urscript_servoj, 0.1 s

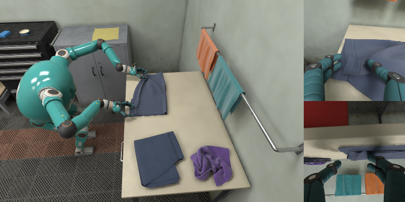R joints 97 93 -77 135 16 -67 9, 596 -292 837, 89 -8 -45, 10 100 0, 63, tips 0 -41 146, 12 39 146, -12 39 147. L joints 119 55 -93 96 -160 57 7, 754 91 842, 91 -9 -40, -9 -100 1, 62, tips 0 40 145, 12 -38 147, -12 -39 147. Torso joints 304. Base. Camera 602 -1091 1802, 12 66 -74, 98 -18 0
servoj([1.6932, 1.6186, -1.3472, 2.3515, 0.2776, -1.1712, 0.1504]) # right
rq_move(129) # right
set_thumb([0.000, -0.041, 0.146]) # right
set_index([0.012, 0.039, 0.146]) # right
set_middle([-0.012, 0.039, 0.147]) # right
servoj([2.0768, 0.9565, -1.6222, 1.6730, -2.7862, 0.9896, 0.1240]) # left
rq_move(130) # left
set_thumb([0.000, 0.040, 0.145]) # left
set_index([0.012, -0.038, 0.147]) # left
set_middle([-0.012, -0.039, 0.147]) # left
set_torso([0.304])
set_base([0.000, 0.000, 0.0000])

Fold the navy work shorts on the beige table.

servoj([1.6888, 1.6286, -1.3465, 2.3513, 0.2759, -1.1601, 0.1509]) # right
set_thumb([0.000, -0.041, 0.145]) # right
set_index([0.012, 0.040, 0.146]) # right
set_middle([-0.012, 0.039, 0.146]) # right
servoj([2.0749, 0.9619, -1.6216, 1.6756, -2.7873, 0.9868, 0.1232]) # left
rq_move(131) # left
set_thumb([0.000, 0.041, 0.146]) # left
set_index([0.012, -0.039, 0.147]) # left
set_base([0.000, 0.000, -0.0002])
